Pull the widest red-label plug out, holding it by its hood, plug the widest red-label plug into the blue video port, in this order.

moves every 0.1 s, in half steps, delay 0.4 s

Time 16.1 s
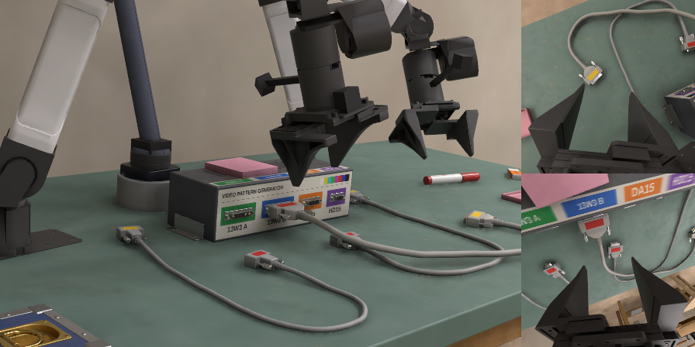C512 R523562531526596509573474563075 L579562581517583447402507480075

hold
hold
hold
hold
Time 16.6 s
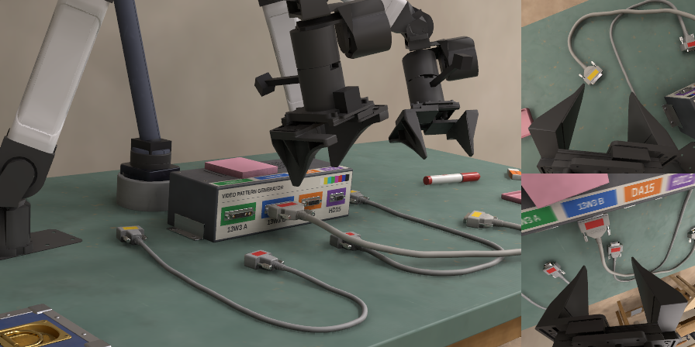C512 R523562531526596509573474563075 L579562581517583447402507480075

done
